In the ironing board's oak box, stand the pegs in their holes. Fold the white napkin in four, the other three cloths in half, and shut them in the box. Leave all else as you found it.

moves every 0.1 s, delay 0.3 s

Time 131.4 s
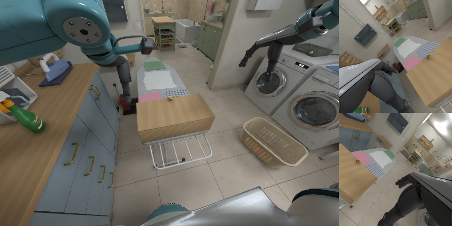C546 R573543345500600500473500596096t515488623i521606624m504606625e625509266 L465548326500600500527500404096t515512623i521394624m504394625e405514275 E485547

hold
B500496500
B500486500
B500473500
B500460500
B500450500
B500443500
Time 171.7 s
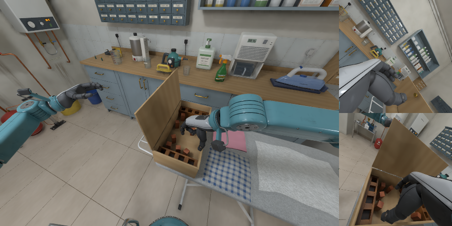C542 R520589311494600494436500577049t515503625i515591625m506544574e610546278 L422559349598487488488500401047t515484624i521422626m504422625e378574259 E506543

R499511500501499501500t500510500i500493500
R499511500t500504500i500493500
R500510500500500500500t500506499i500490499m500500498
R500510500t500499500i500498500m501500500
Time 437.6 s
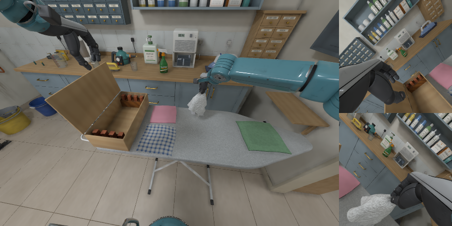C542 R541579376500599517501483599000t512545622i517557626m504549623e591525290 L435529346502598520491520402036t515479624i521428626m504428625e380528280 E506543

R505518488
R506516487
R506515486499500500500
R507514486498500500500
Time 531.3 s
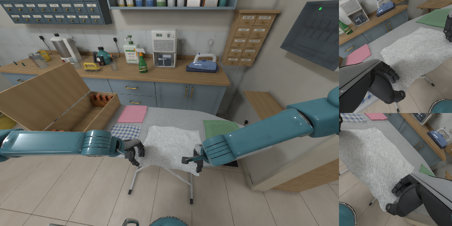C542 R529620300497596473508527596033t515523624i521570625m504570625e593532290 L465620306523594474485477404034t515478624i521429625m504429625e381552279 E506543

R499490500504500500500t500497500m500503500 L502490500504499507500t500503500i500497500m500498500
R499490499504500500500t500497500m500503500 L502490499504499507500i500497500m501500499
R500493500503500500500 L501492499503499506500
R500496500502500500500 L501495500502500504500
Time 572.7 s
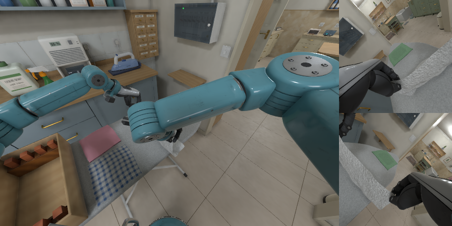C542 R500589310500600500562500579000t516544623i522554625m504552624e555524297 L455590356500600500428500430000t514457623i522447625m504449623e389550289 E506543

R488517488 L487516488
R488516489e487518498 L488515489
R491512492e491518498 L490511492
R494508495e494515498 L494507494
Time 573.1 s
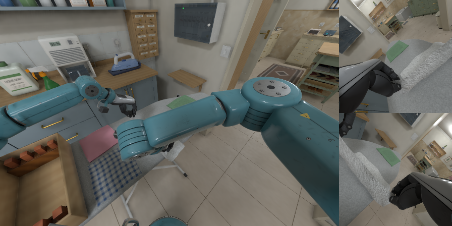C542 R494597304500600500562500579000t516544623i522554625m504552624e547536297 L449598350500600500428500430000t514457623i522447625m504449623e382552281 E506543

hold
R499501499
hold
L500500500
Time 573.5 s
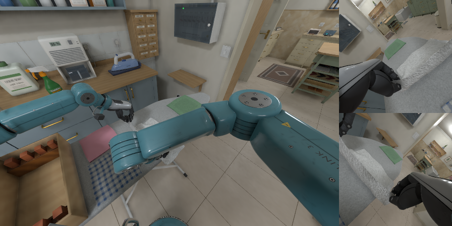C542 R491601301500600500562500579000t516544623i522554625m504552624e544542296 L446601347500600500428500430000t514457623i522447625m504449623e380552278 E506543

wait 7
R502500501500500501500 L501500501500500501500
R504499503499500502500 L503500503499500502500
R507499506497500503500 L507499506497500503500
R509499509495500503500 L510499508496500504500
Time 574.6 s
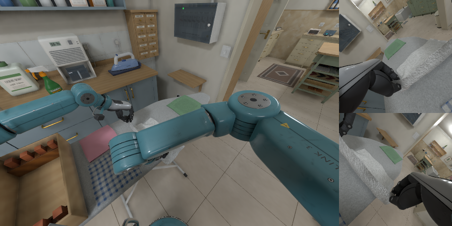C542 R491601301500600500562500579000t516544623i522554625m504552624e545542297 L446601347500600500428500430000t514457623i522447625m504449623e380552278 E506543

R511499511494500504500 L511499510495500505500
R512500512494500505500 L511500510495500506500
R514501512494500505500e526494502 L512500511495500507500
R514503513493500505500e525489501 L514502512496500507500e523495521
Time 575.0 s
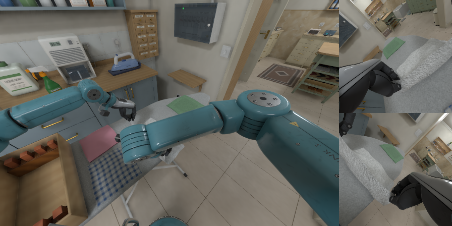C542 R494601304495600493561508579000t516544622i522554625m504552624e552542298 L450601350494600494428492431000t514457623i522447625m504449623e386553284 E506543

R515504515493501506500e526494500 L515504513496500507500
R516506515492501507500e528502498 L515505514496500508500
R517507515492501507500 L515508514496500509500
R516508515492501507500 L515508514497499508500
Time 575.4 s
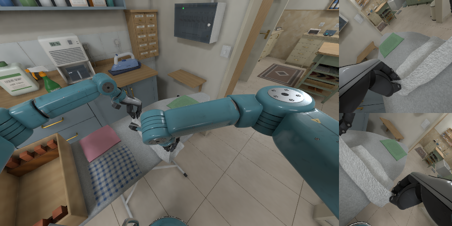C542 R499601309488598485560519577000t516544622i522554625m504552624e560540298 L454601354486598488430482431000t514457623i522447625m504449623e393552291 E506543

R515510514492502507500 L514510512497499508500
R514511513492502506500 L513511511497500507500
R513513512492502506500 L512513511497500507500
R512514512493502506500 L511514510497499507500
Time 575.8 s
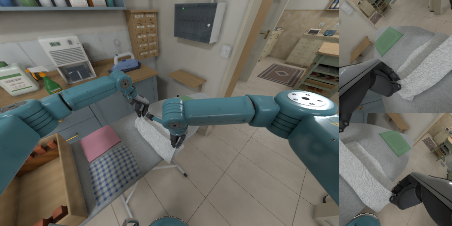C542 R505605315478594474559534573000t516544622i522554625m504552624e571542297 L460604360475595482433469432000t514457623i522447625m504449623e405551300 E506543

R511514511494501506500e513516494 L510513509498499507500
R510513509494501505500 L509513508498500506500
R509514507495502504500 L508514507499500505500
R507514506496501504500 L507514506499500504500
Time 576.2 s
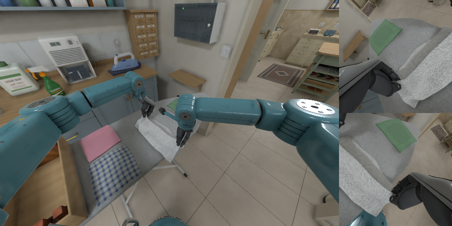C542 R510610320469588464557547567000t516544622i522554625m504552624e579547295 L464610364465591477437459434000t514456623i522446625m504449623e418552305 E506543

R506513506497501503500 L505513505499500504500
R505512505498501503500 L505512504499500504500
R503509504498501502500 L504509503
R502506502 L502506502500500501500
